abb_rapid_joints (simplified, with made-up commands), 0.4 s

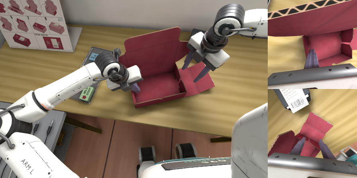R joints 115 27 -112 95 -65 76 122, 460 -92 104, -2 8 -100, -88 -48 -2, 63. L joints 95 51 -97 112 -82 70 -114, 435 144 45, 5 -30 -95, 12 -95 30, 0. Torso joints 273. Base. Camera 185 133 643, 39 4 -92, -8 -99 -8
T_ROB_R: MoveAbsJ [114.9,26.7,-111.6,94.9,-64.8,75.8,122.3], v10, fine, tool0;
T_ROB_R: g_MoveTo 62.8;
T_ROB_L: MoveAbsJ [94.5,51.5,-96.8,112.1,-82.1,69.5,-113.7], v10, fine, tool0;
T_ROB_L: g_MoveTo 0.0;
Set_torso [273.1];
Set_base [0.0,0.0,0.0];

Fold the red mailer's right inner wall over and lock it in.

T_ROB_R: MoveAbsJ [111.6,35.2,-109.0,94.5,-70.7,82.4,75.3], v200, fine, tool0;
T_ROB_R: g_MoveTo 0.0;
T_ROB_L: MoveAbsJ [93.0,51.7,-97.4,111.4,-82.7,68.2,-114.7], v20, fine, tool0;
T_ROB_L: g_MoveTo 0.3;
Set_base [0.0,0.1,0.0];
